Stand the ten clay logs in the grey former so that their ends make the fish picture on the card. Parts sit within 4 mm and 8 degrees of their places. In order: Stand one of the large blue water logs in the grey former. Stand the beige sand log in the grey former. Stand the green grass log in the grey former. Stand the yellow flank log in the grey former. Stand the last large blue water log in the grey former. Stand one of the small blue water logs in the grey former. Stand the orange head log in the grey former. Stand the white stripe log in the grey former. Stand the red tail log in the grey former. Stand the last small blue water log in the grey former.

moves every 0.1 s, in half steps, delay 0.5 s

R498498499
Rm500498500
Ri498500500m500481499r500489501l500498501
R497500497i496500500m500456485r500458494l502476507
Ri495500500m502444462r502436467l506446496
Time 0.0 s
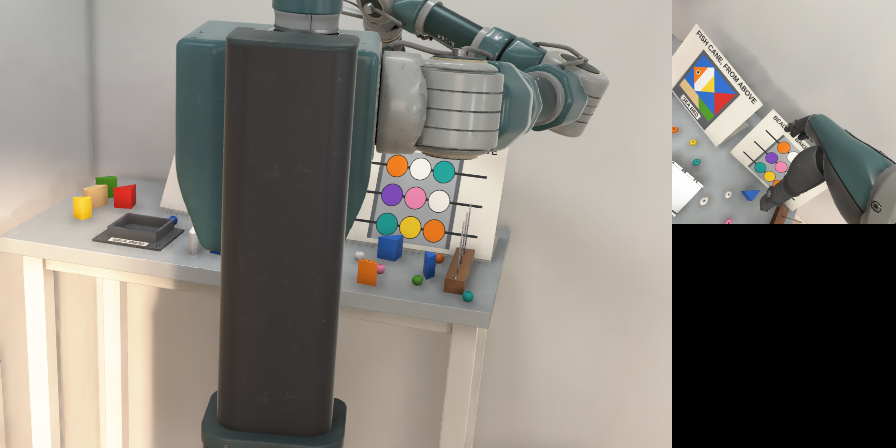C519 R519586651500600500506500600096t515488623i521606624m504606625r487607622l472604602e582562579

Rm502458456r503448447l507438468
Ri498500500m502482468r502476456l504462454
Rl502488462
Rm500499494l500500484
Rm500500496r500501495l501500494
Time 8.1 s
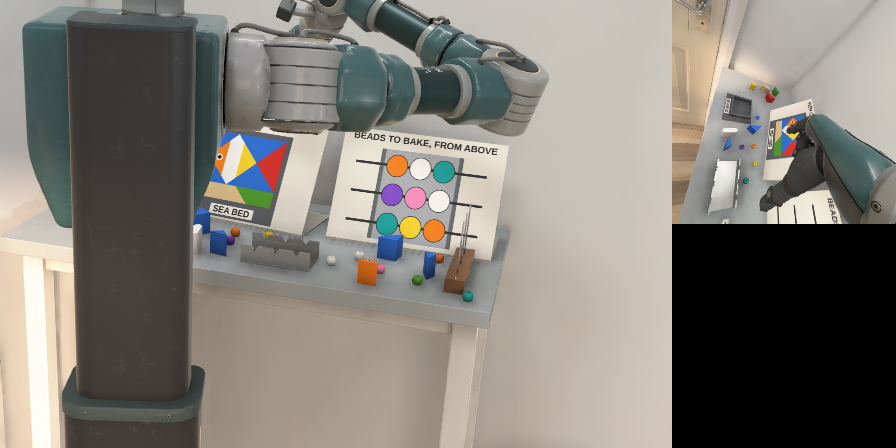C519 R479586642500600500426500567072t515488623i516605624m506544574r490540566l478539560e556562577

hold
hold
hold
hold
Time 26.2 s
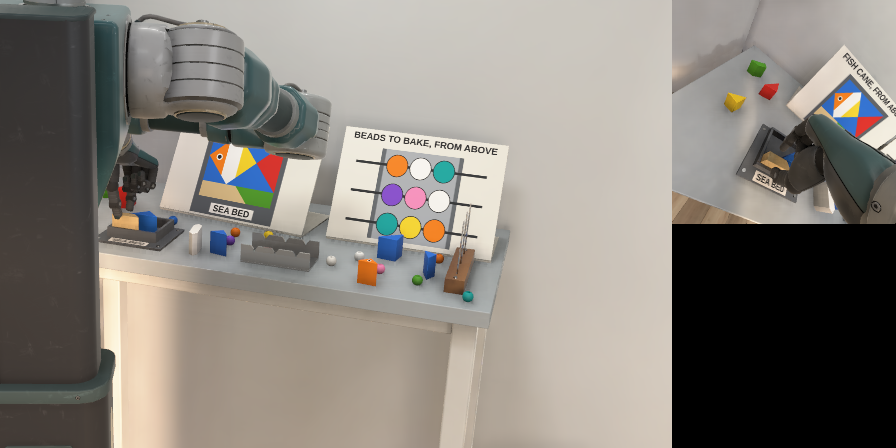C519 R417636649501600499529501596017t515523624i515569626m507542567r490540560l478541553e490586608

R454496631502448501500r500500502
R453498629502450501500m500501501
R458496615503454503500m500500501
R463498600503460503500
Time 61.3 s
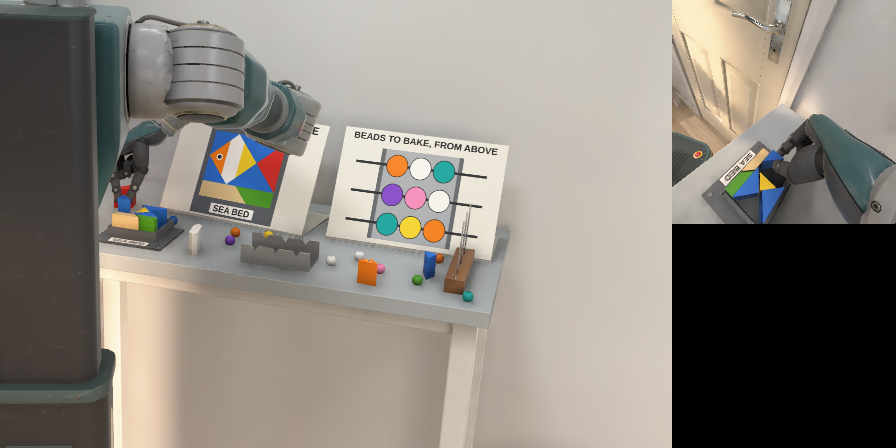C519 R415634657499594465400498496000t516536625i518554627m506545563r490543556l478542551e484585611

R497512495e494500501
R497508495e497496503
hold
R500502498
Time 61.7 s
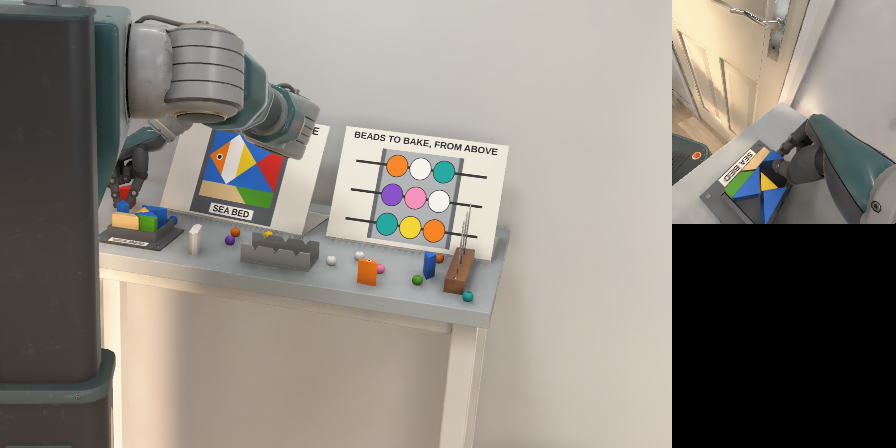C519 R414637657499594465400497497000t516536625i518554627m506545563r490543556l478542551e484586611

hold
hold
hold
R497498497
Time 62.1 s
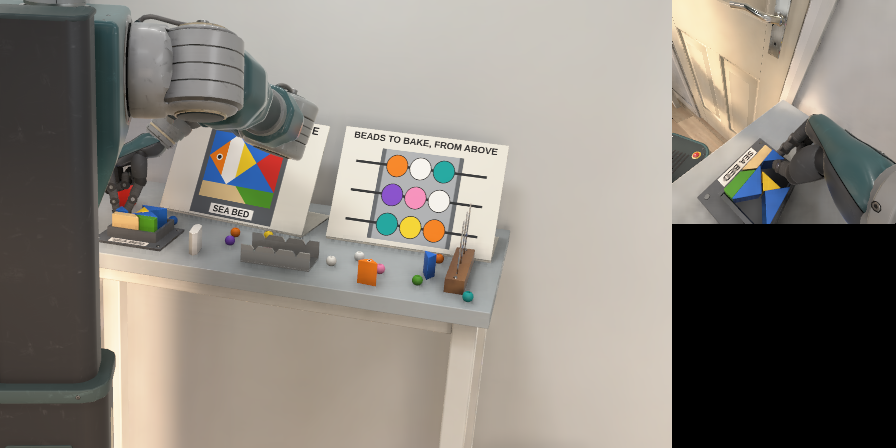C519 R414640656499594465400497496000t516536625i518554627m506545563r490543556l478542551e483586611

R497498495
hold
R497500497
hold
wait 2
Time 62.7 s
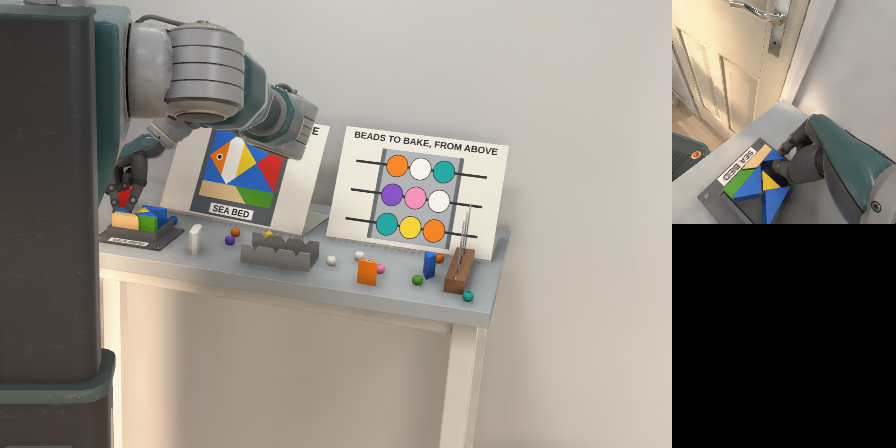C519 R414640656499594465400497496000t516536625i518554627m506545563r490543556l478542551e483586611

R499500496t502507498i500493498
Rt501500500i500499500
Rt500499500i500501500
Rt500498500i500501500
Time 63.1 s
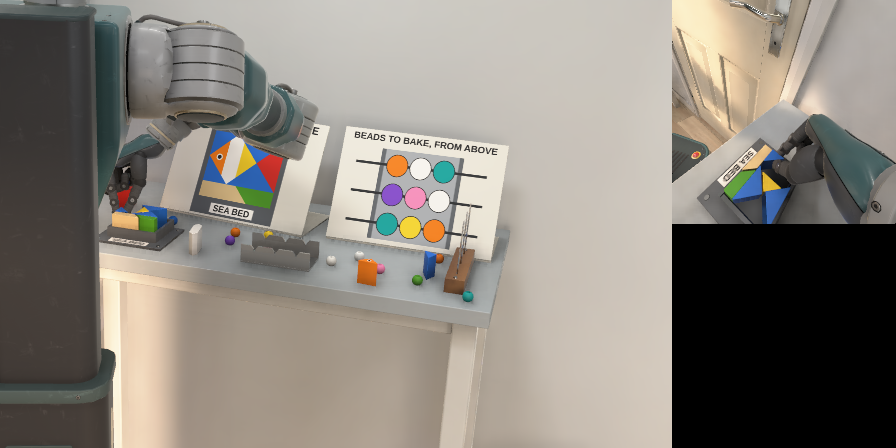C519 R414640656499594465400497496000t516536625i518554627m506545563r490543556l478542551e483586610

R498498499t500499500i500503500
R498496499t501498499i500504500
R500486498t500493499i498514499m500499504r500499504l500499503
R499476496t500487499i498521497m500500506r500499503
R505464495502502500500i498516497m500500506r500498507l501498506
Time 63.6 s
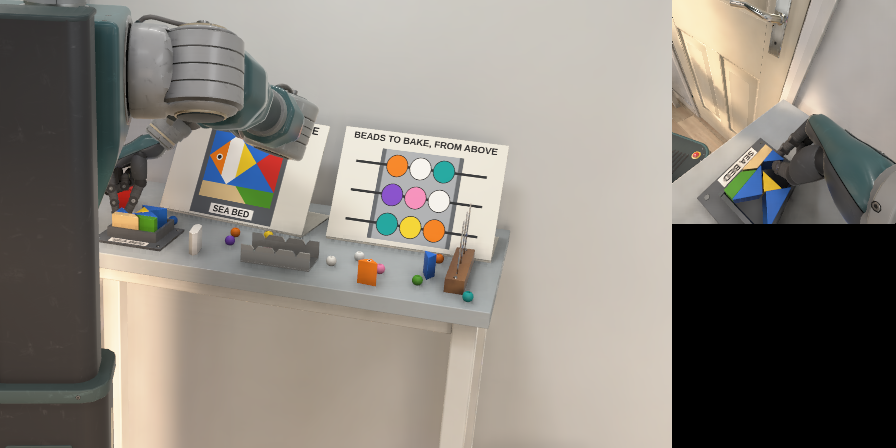C519 R414640656499594465400497496001t516534625i518555627m506545563r490543556l478542551e483587610

R512460491502508500500t499496500i499507499m500501504r500499504l500499503
R537470485504522501500t499502500i499499501m500499505l500500503
R561488473506538501500r500500502l500500502
R589498461508554498500m500499503r500500502
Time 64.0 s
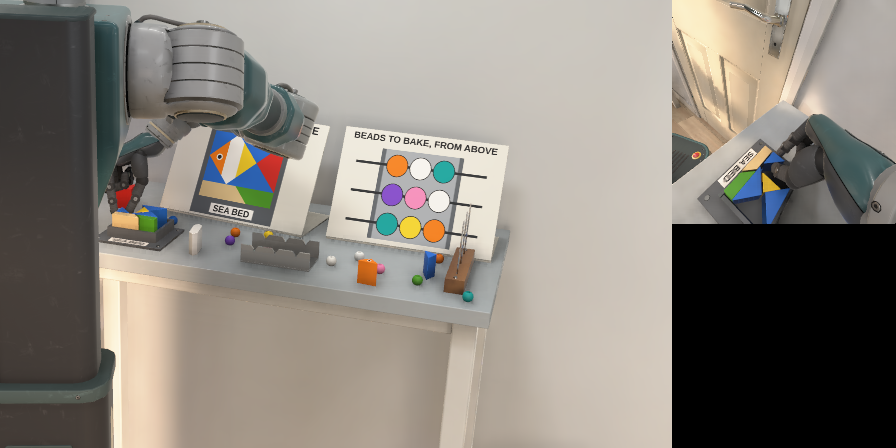C519 R414638656499594465400497496008t516529624i517560627m506544565r490542557l478541552e484586611

R604498454508564498500r500500502e647484404
R611498450507568496500i500499500m500500501r500500502l501500501
R609500448507568496500
R606500447507570494500
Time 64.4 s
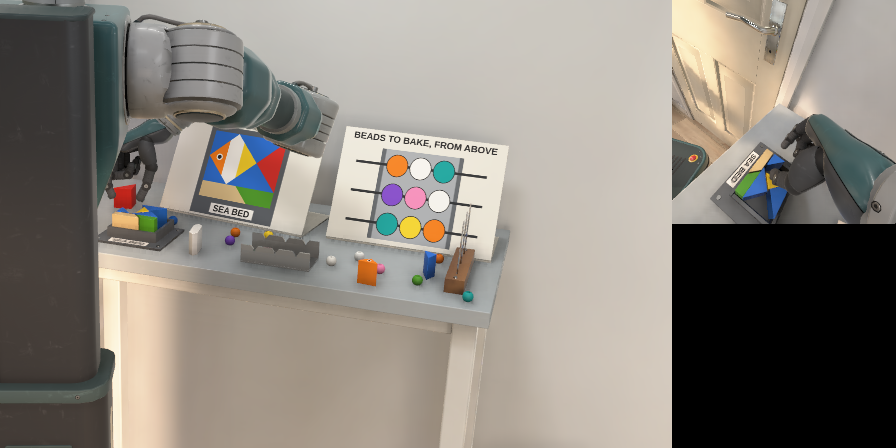C519 R418632654495594467400497506020t515523624i515571625m506544572r490541562l478540557e491584609

R607500449506570492500l500499501
R607498449506568492500
R607500449504568491500
R607500449502570491500
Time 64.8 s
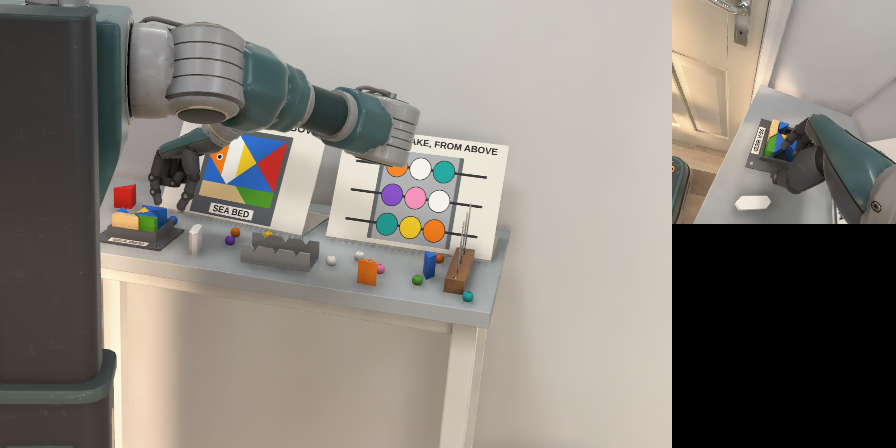C519 R440632646485596477412498548018t515524624i515570625m506543574r490541565l478540558e520582590

R605500449502570491500
R605498451501568489500
R605500451499568488500
R606500453497570488500
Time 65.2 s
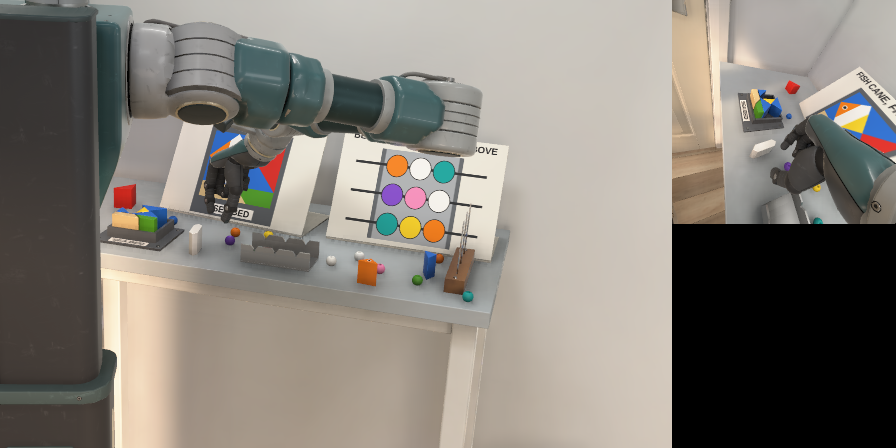C519 R462632637483598491445498583018t515524624i515570625m506543574r490541565l478539559e539571567

R606502453498572490500
R608500455496570491500e499464455
R606502455493570489500
R599502459493566489500
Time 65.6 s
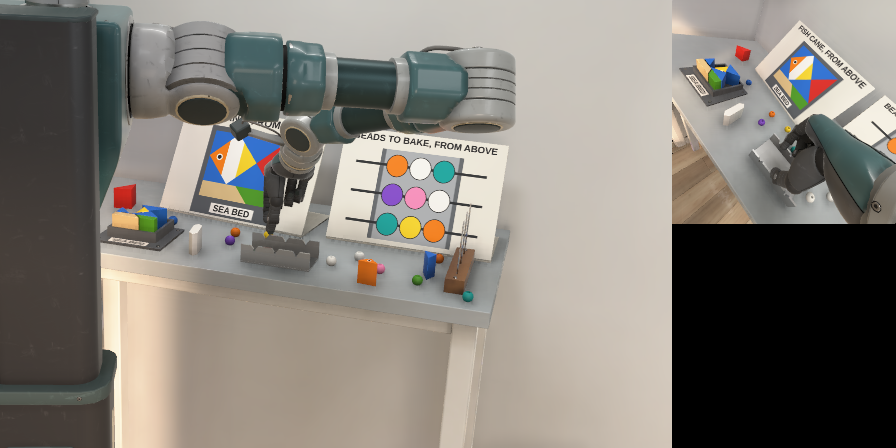C519 R484632627487599500489498599018t515524624i515570625m506543574r490541565l478539559e546557549

R587506462494558491500
R563512472495542495500
R539518482495526497500
R517516492497512497500
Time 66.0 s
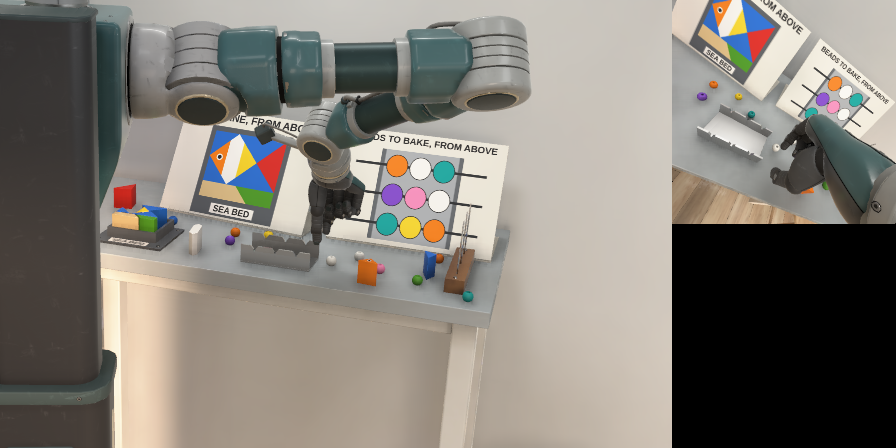C519 R506632618495600503537499593018t515524624i515570625m506543574r490541565l478539559e547547538

R503510497
R498504499
R498502499
hold
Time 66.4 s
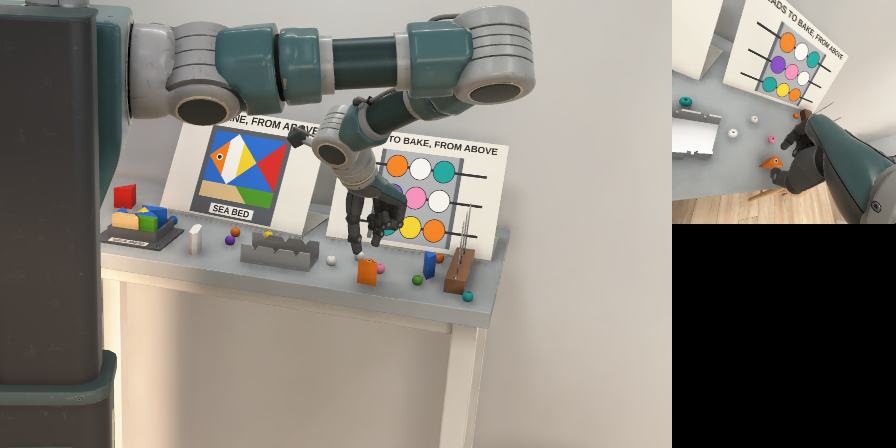C519 R523634611500600500568500573018t515524624i515570625m506543574r490541565l478539559e547544534

hold
hold
R498508499t500505500i500495500
R496518499
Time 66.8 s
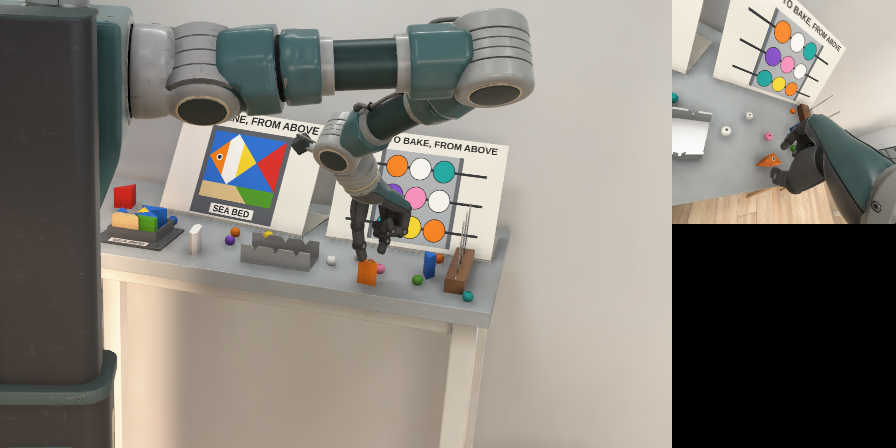C519 R523636611501600500570499572018t515524624i515570625m506543574r490541565l478539559e547545535

R496522499i500495500
R498518499t500504500i500495500
R498510499t500504500i500495500
R498504499t500504500i500495500
Rt500504500i501495500
Rt500504500i501495500
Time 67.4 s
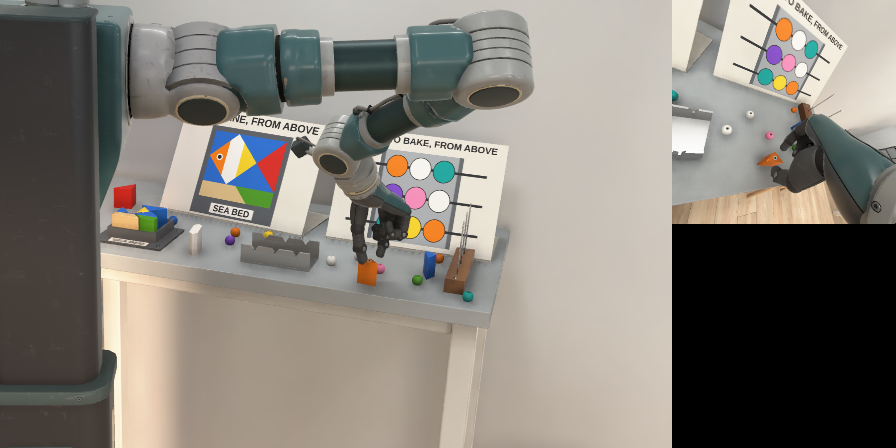C519 R523638611501600500570499572013t515527624i515567625m506543574r490541565l478539559e547546536

Rt500504500i501494500
Rt500503499i500496499
Rt501507498i501492497m500500498r500500498l501500498
Rt501510497i502490496m500500497r500500497
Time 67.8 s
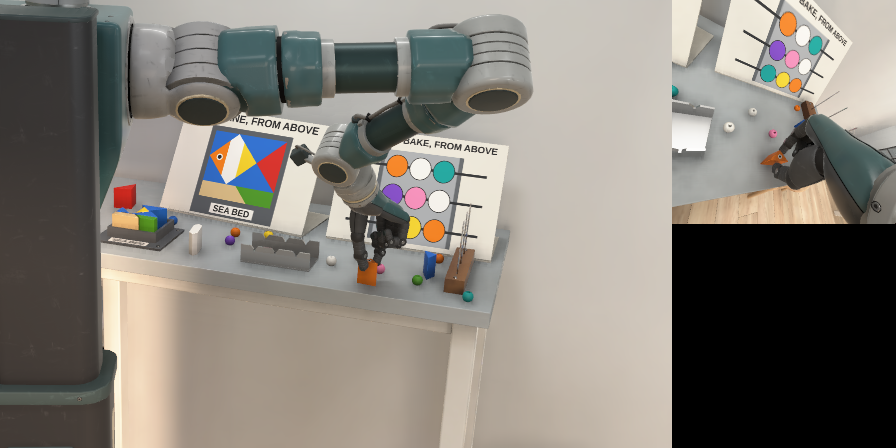C519 R523640611501600500569499572005t515532624i515561626m506544574r490541565l478539559e547547538

Rm500500497l501501497
R498492499t501512496i502490496m500500497r500500497
R498482499m500500497r500500497l501500498
R494460501500498500500t501512496i501489496m500500497l500500498
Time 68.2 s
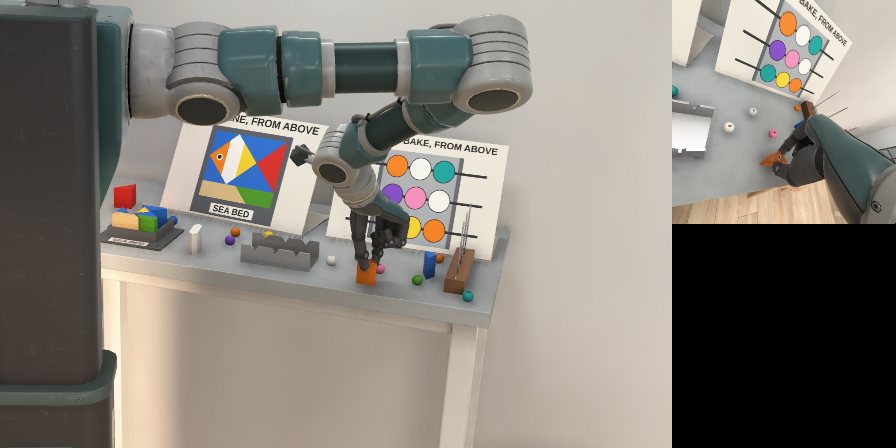C519 R523640611501600500569499572003t515533625i516558626m506544574r490541565l478539559e547547538

R487436505500494500500m500500497r500500497l500500498
R465430515500484500500m500500497l500500498
R433446529500470500500i502488496m500500497r500501497l500501498
R405470542500458500500
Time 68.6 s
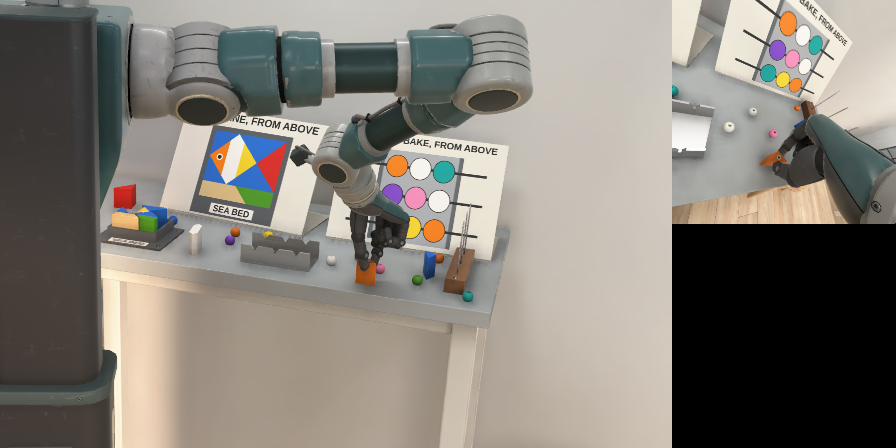C519 R523640611501600500569500572002t515534624i517557625m506544571r490541562l479540556e547547537

R385488553500448500500m500500497r500501498l500501498
R376496557500444500500
R374500556500442500500
R374498556502444501500m500501499r499501499l500501499
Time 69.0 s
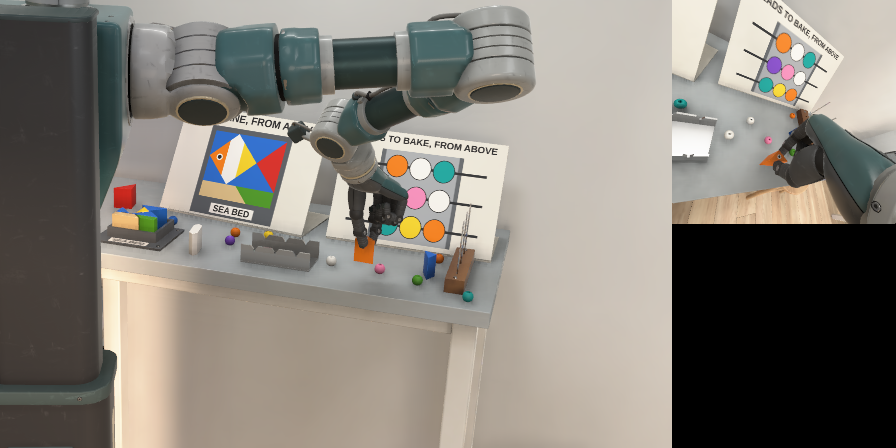C519 R520630613501600500566499575001t515535624i516558625m507544567r490540559l479540554e547543534

R374498556502444501500
R374498556500444502500e466562589
R374498556500442500500e458556591
R374498556502442501500e450548591
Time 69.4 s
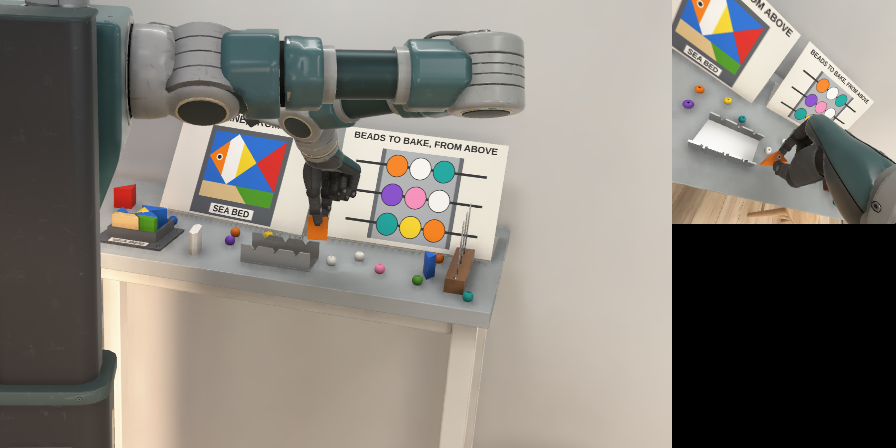C519 R496626624501600499533500594001t515535624i516558625m507544564r490541557l478541552e546557549

R373498554502444501500e443544588
R375498553500444502500e437536588
R376498555500444500500e429530588
R378498555502444500500e422522585
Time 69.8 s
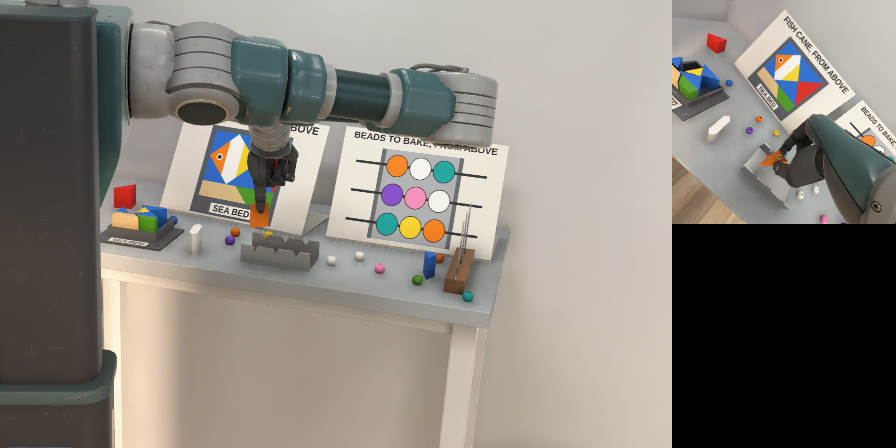C519 R474626634501600499499501600002t515535624i516558625m507545563r490542556l478542551e542568562

R380496554502444501500
R394500545502452501500
R418508535500464502500
R449520521500478500500
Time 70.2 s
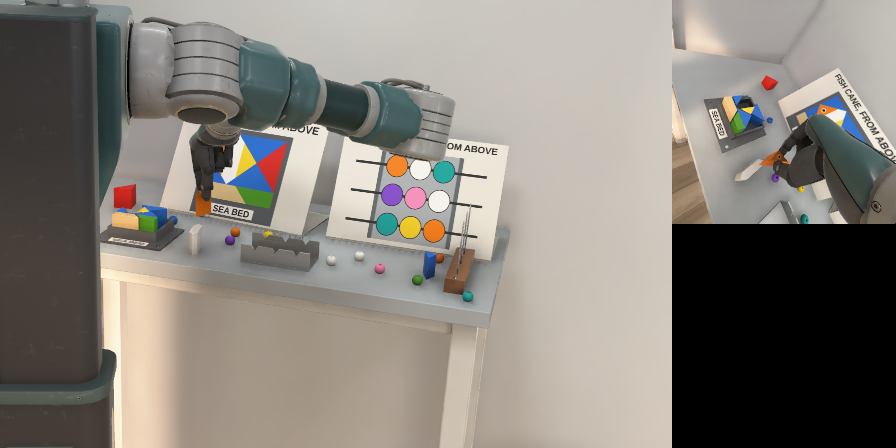C519 R449626645501600499460501592002t515535624i516558625m507545563r490542556l478542551e530577581

R476532510500488500500
R492534500
R499526496
R500512498
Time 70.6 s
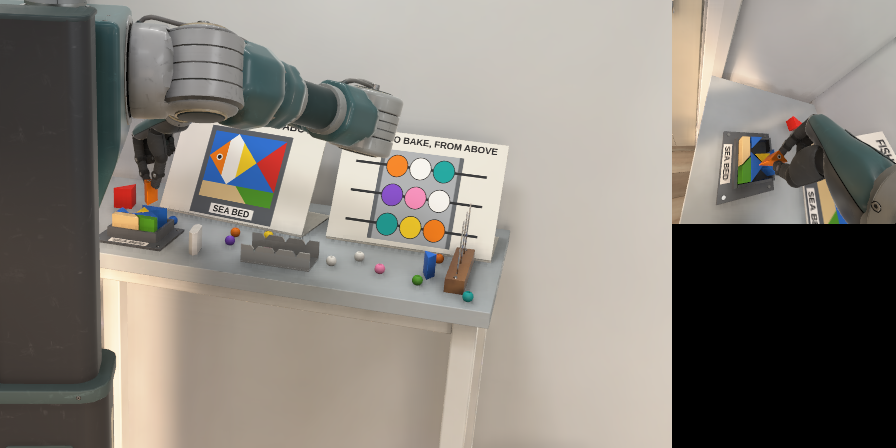C519 R425626657501600500429501570002t515535624i516558625m507545563r490542556l478542551e513581598

R500506498
hold
hold
hold
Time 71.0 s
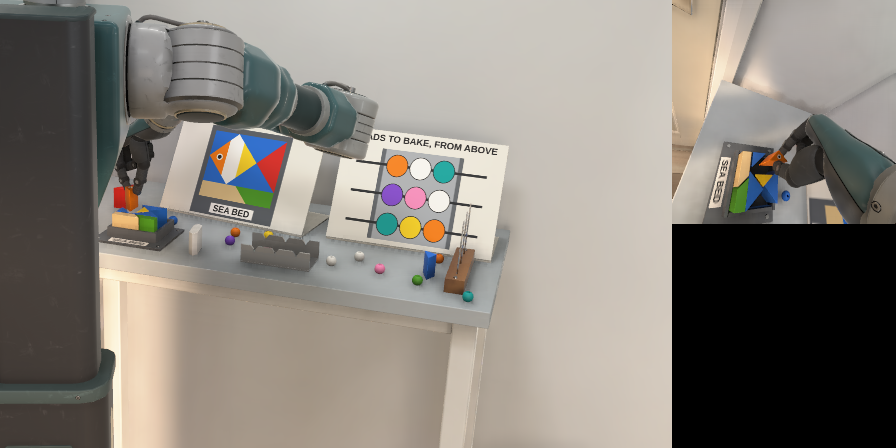C519 R418632660501600499421501562002t515535624i516558625m507545563r490542556l478542551e506584601

R496500493507500504500
R495502489514498507500
R497504488512498505500
R498504492
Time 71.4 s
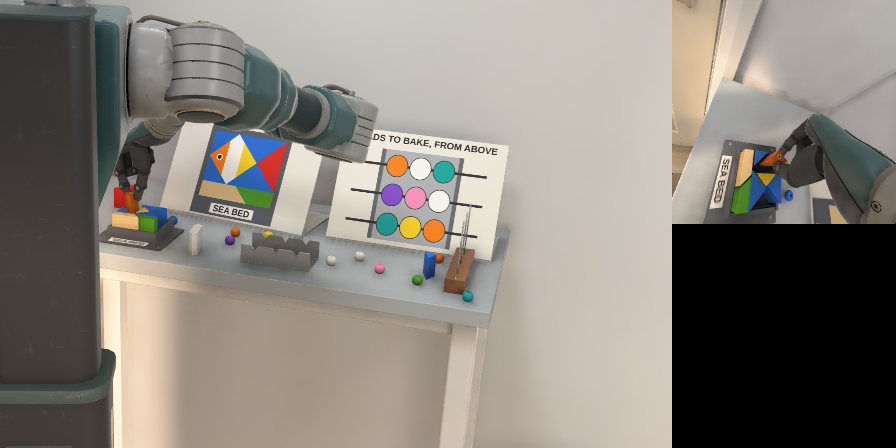C519 R418634660501600499422501562002t515535624i516558625m507545563r490542556l478542551e506584601

R495508495
R495512497
R497516497
R499518496
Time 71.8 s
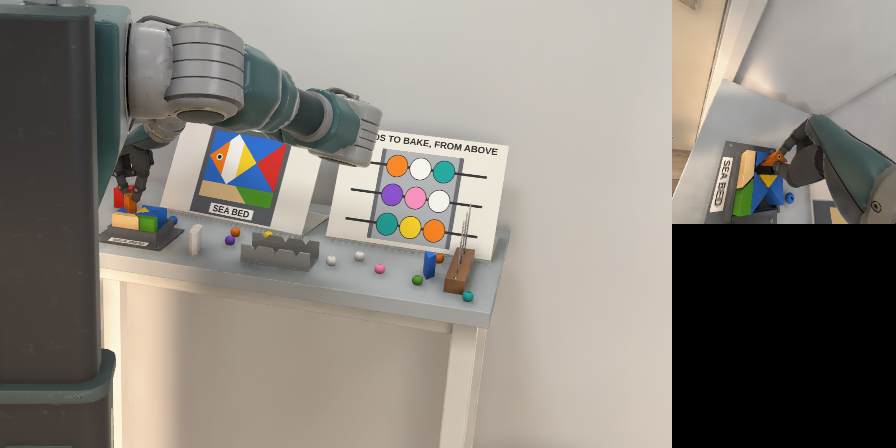C519 R418634659498600505421495561002t515535624i516558625m507545563r490542556l478542551e508585600

R497516497
R498512499
R498508499
hold
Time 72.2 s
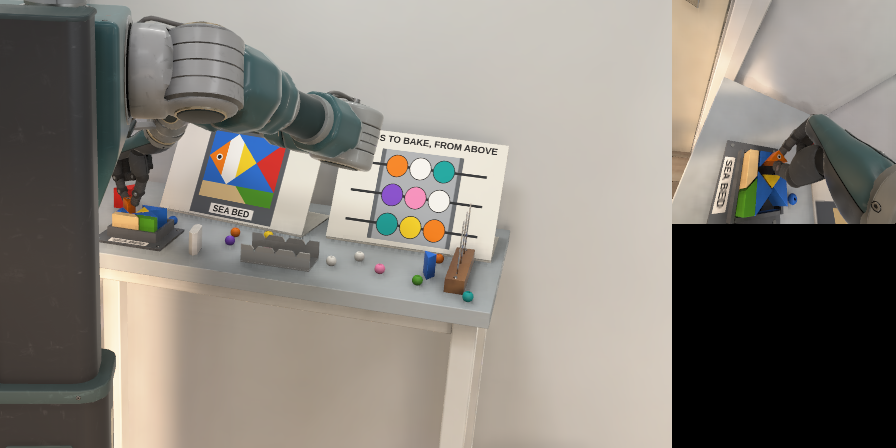C519 R418636658497600506421494561002t515535624i516558625m507545563r490542556l478542551e508586599

hold
R498500499
hold
hold
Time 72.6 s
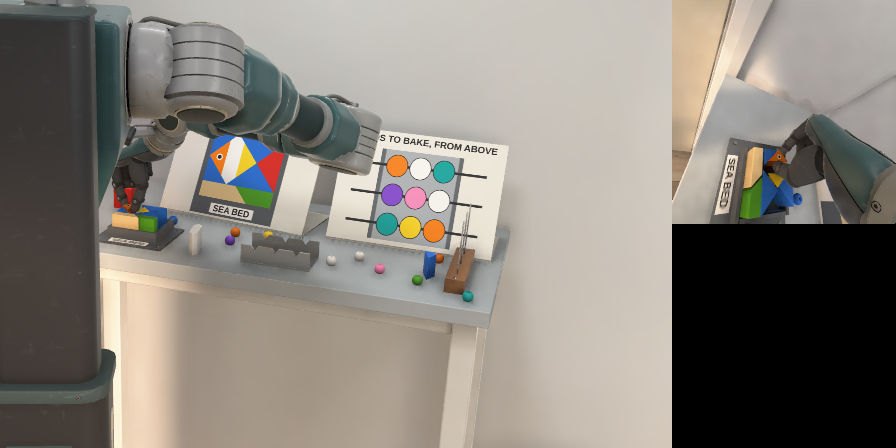C519 R418639658497600506421494561002t515535624i516558625m507545563r490542556l478542551e508588598

hold
hold
R497500497
R497500495
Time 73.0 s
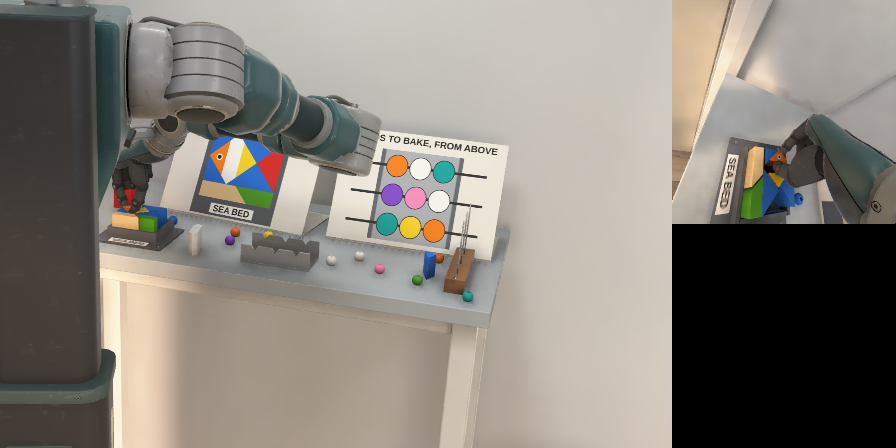C519 R418640658497600506421494561002t515535624i516558625m507545563r490542556l478542551e508588598

hold
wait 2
R497500497t501506498i501494498
R497502497t500499500i500499500
Ri500501500
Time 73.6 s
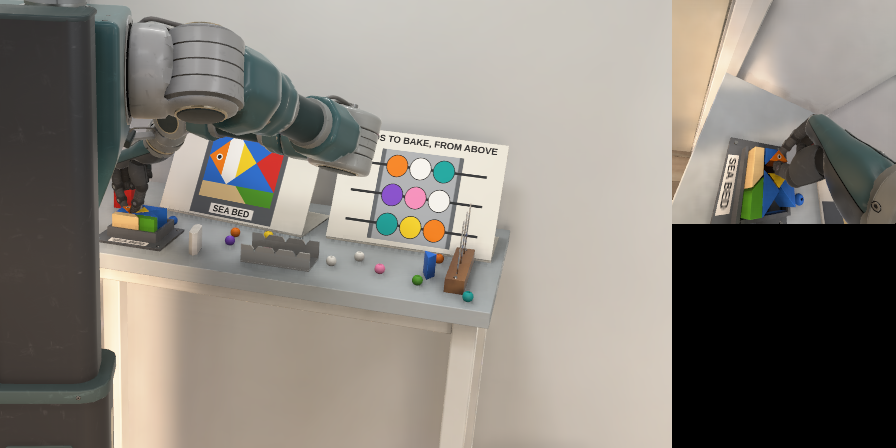C519 R417640658497600506421494561002t515535624i516558625m507545563r490542556l478542551e508588598

R498500499t500499500i500502500
R500498498t500499500i500502500
R500496498
R500490498
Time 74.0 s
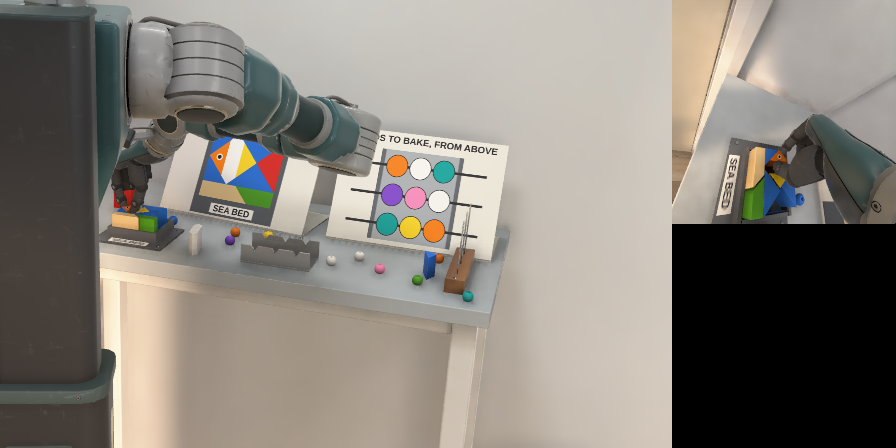C519 R417640658497600506421494561002t515535624i516558625m507545563r490542556l478542551e508588598

R498486499
R498482499i499501500m500499503r500499502l500499502
R497482497m500498504r500499504l500499503
Rt500499500m500499508l501498506
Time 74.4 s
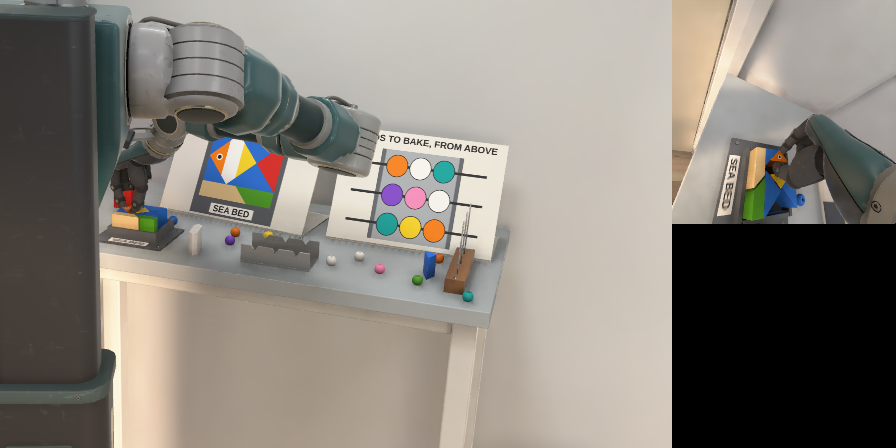C519 R417640658497600506421494561005t515533624i516560626m507545563r490542556l478542551e507589598

Rr500499506l501499504
R500498498l500500503
Rm499499503r500499505l500500502
Rm499500502r500500502
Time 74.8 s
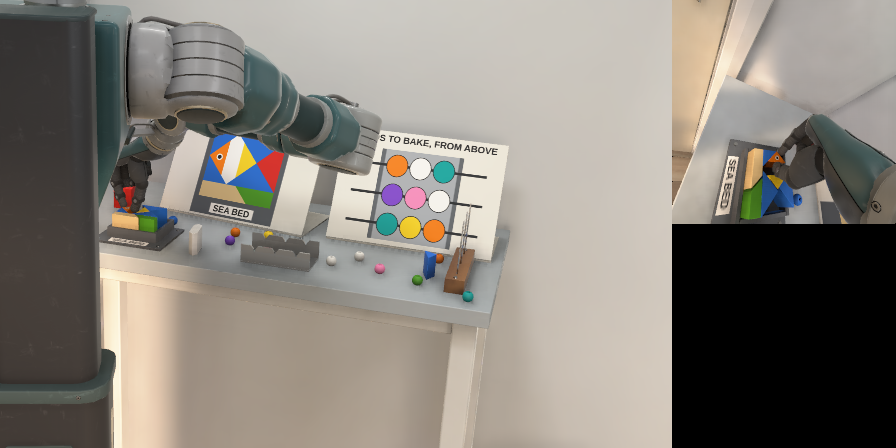C519 R417638658497600506421494561005t515532624i516561626m507545563r490542556l478542551e508588598

R499494496t501495500i500505499m500500502r500500502
R499486496500498500500t501492500i500509499m500501502l501500501e507488502
R512480489500492500500t500492500i500508500
R534482477500482500500
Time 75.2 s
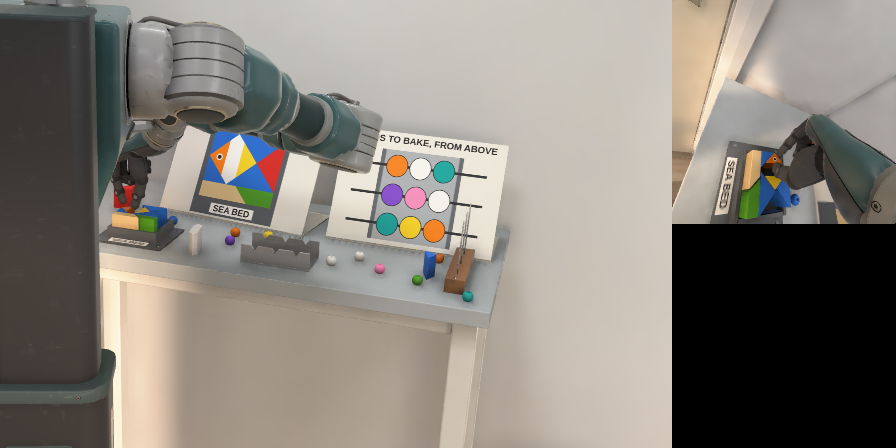C519 R417636658497600506421494561006t515532624i515562626m507544571r490540563l478540557e508587598

R564490459498468499500l500499501
R591496443495454495500
R605500435495446495500
R607500432495444495500
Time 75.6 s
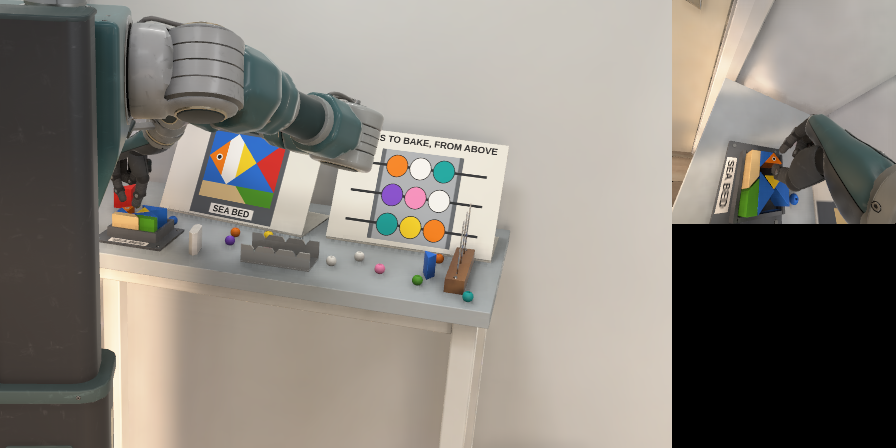C519 R417635658497600506421494561012t515528624i515565625m506543574r490540566l478540558e508586599

R589506443495452495500
R562514458495466495500
R533518475497482497500
R514516488498492499500
